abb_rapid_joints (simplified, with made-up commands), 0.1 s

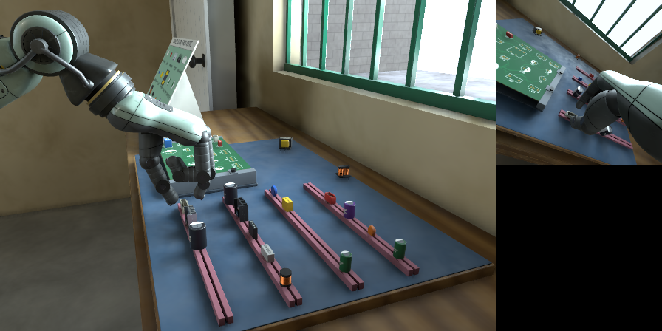R joints 5 -3 121 4 -77 -5, 553 -5 60, 8 1 -100, 100 1 8, 10, tips 19 35 148, 21 77 150, 8 52 90, -13 48 80. Torso joints 696. Base. Camera 551 -527 291, 18 92 -35, 98 -19 -2
MoveAbsJ [4.8,-3.2,121.2,4.1,-76.8,-4.6], v10, fine, tool0;
g_MoveTo 10.0;
Set_thumb [19.5,35.3,148.5];
Set_index [21.0,76.8,150.0];
Set_middle [8.3,52.1,89.5];
Set_ring [-13.2,48.3,79.8];
Set_torso [696.2];
Set_base [0.0,0.0,0.0];

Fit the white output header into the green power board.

MoveAbsJ [4.8,-3.8,120.5,4.1,-75.5,-4.7], v50, fine, tool0;
g_MoveTo 7.7;
Set_thumb [19.5,36.8,148.5];
Set_index [21.0,75.9,150.0];
Set_middle [8.3,52.1,89.0];
Set_ring [-13.2,48.0,79.1];
Set_base [0.1,0.0,0.0];
